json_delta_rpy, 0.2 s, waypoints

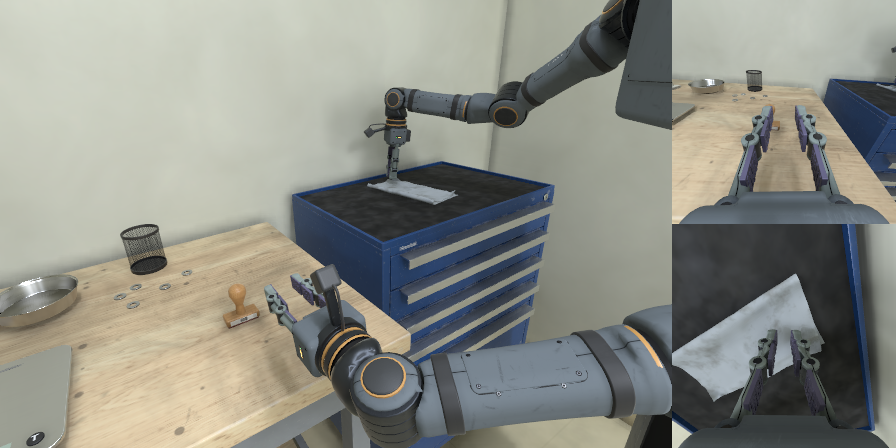R 539 -542 111, 7 1 -100, 37 -93 1, 18. L 628 214 129, 71 -70 0, -70 -71 9, 30. Camera 447 629 416, 22 -90 -38, -97 -22 -5

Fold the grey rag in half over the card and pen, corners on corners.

{"right": {"position": {"x": -0.1, "y": -39.8, "z": 1.1}, "rotation": {"roll": 0.9, "pitch": -2.0, "yaw": -18.5}, "grip": 0.19}, "left": {"position": {"x": 0.1, "y": 0.1, "z": -0.1}, "rotation": {"roll": -0.1, "pitch": 0.0, "yaw": 0.0}}}
